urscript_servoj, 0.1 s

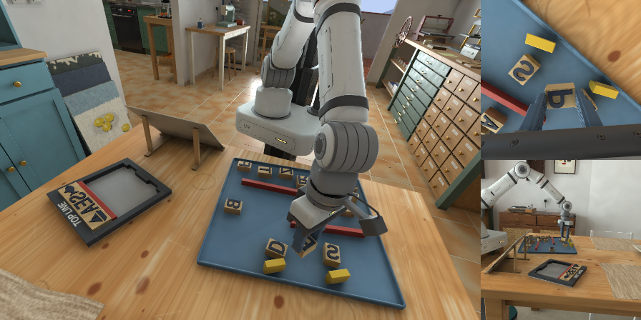R joints -37 43 89 0 48 -33, 544 359 67, 1 0 -100, 94 -35 1, 41. Torso joints 422. Base. Camera 865 386 460, -68 -43 -59, -58 81 8
servoj([-0.6377, 0.7429, 1.5463, -0.0003, 0.8446, -0.5789])
rq_move(161)
set_torso([0.422])
set_base([0.000, 0.000, 0.0000])

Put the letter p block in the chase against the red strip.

servoj([-0.5720, 0.6985, 1.5944, -0.0023, 0.8398, -0.4339])
rq_move(184)
set_base([0.000, 0.000, 0.0001])
